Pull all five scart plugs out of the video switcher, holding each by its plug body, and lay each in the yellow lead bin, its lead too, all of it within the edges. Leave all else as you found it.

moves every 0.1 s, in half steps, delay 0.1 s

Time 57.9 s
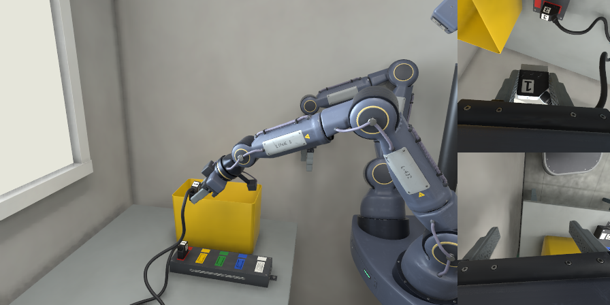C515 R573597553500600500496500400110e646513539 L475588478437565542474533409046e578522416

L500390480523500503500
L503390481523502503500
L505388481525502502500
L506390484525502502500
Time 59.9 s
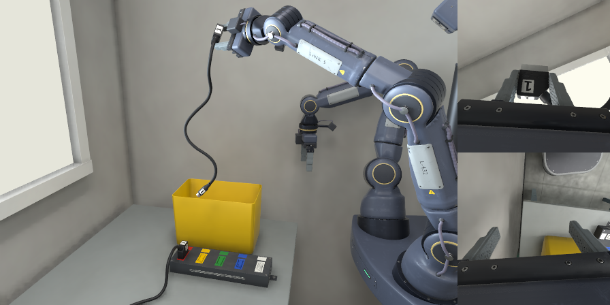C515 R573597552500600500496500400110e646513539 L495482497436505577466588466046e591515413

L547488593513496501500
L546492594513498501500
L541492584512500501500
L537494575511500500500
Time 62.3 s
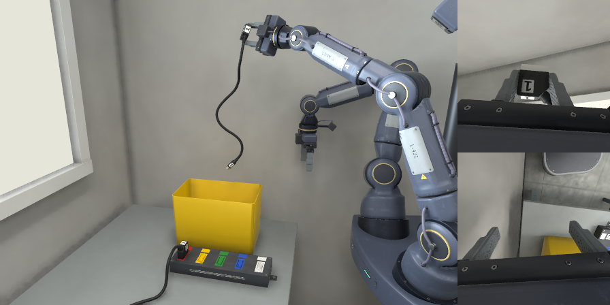C515 R573597553500600500496500400110e646513539 L515479541434490575468593484046e601516443

L488580516483500486500
L480594520479500483500
L477604523479498483500
L477604521479498483500
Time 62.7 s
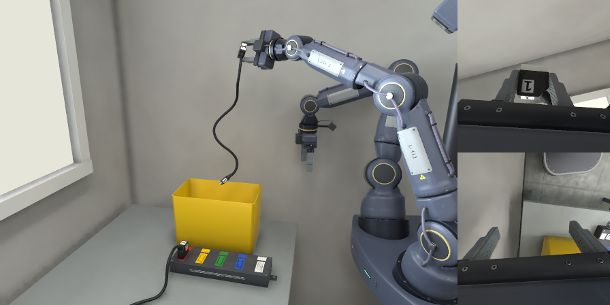C515 R573597553500600500496500400110e646513539 L511498545434508575479593471046e598518446

L473606518477500482500
L471606513476500480500
L471604508479498481500
L471606504479498481500
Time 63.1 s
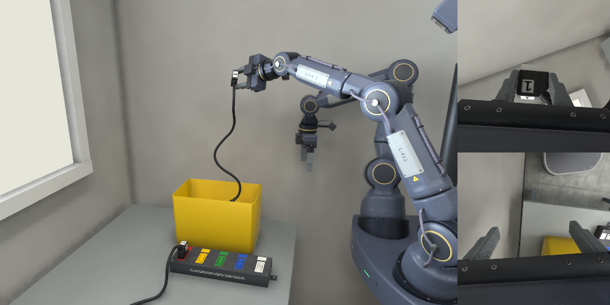C515 R573597553500600500496500400110e646513539 L505519549436527571490590457046e593522450

L475608498477500482500
L477606493477500482500
L489592490474504490500
L500572489471510499500
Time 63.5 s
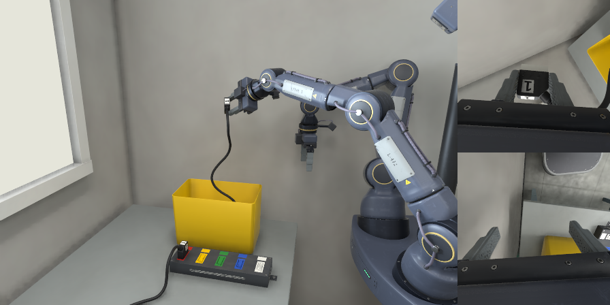C515 R573597553500600500496500400110e646513539 L498545550441550563504580440046e586530456

L507556490472514506500
L509548492472518510500
L510546489470520511500
L510546487470520511500
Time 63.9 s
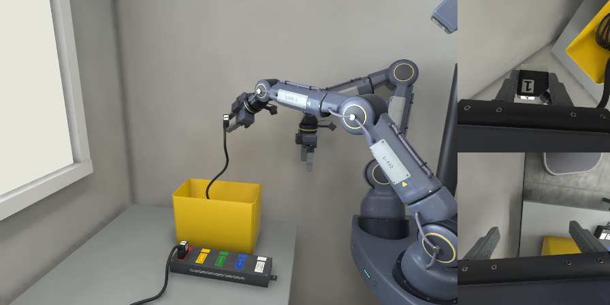C515 R573597553500600500496500400110e646513539 L499557548445559559494567426046e585531457

L509544485469522509500
L506544484471522508500
L505542482473522508500
L504542479473524508500
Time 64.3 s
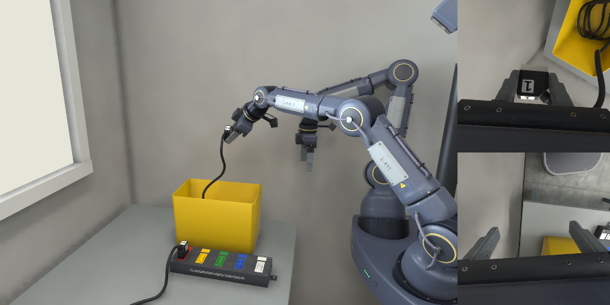C515 R573597553500600500496500400110e646513539 L500567546449568553476548416046e583532457

L502542479473524508500
L499544478473524508500
L499544478475524507500
L497544477475526507500
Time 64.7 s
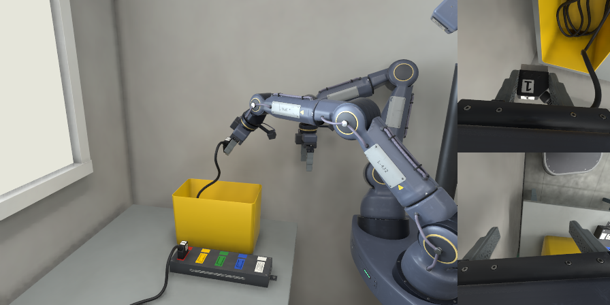C515 R573597553500600500496500400110e646513539 L500579541454576546456525414046e579534456

L495544478475526507500
L495542478476526506500
L496542480476526504500
L494542481476528504500
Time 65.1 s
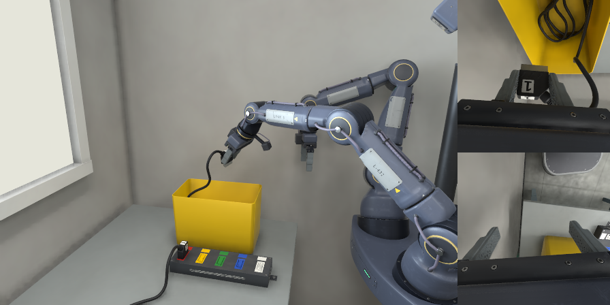C515 R573597553500600500496500400110e646513539 L498589537459582540438507422046e575538456

L495542483475528502500
L495542485476526500500
L496542486476526500500
L497542488478528501500
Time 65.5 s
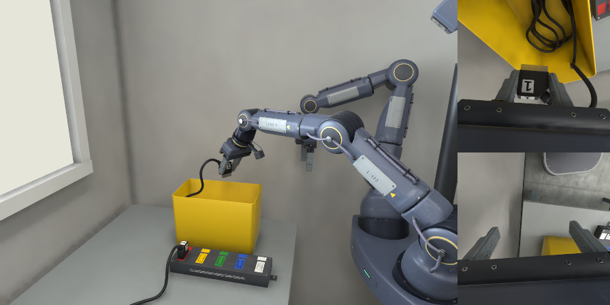C515 R573597553500600500496500400110e646513539 L496598534466589531423493436046e570546459

L498542490478532501500
L499542487480532500500
L501544488482532499500
L506544489483532501500
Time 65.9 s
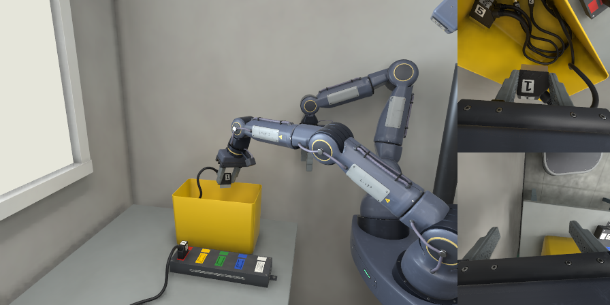C515 R573597553500600500496500400110e646513539 L496607532472593525412485456046e567552461

L507544486483532501500
L506542484484532498500
L508544483484532498500
L510544483484532498500
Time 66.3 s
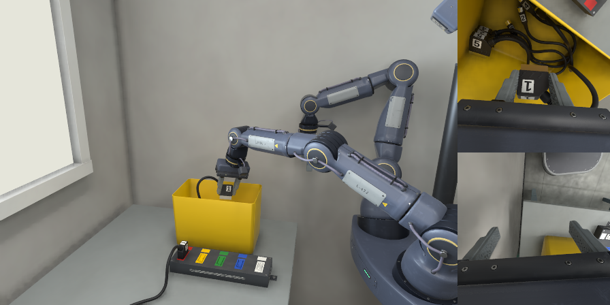C515 R573597553500600500496500400110e646513539 L496618529478596518403481484046e564558463

L512548482483532496500
L511552480485530496500
L513566479488516492500
L515574480490504491534
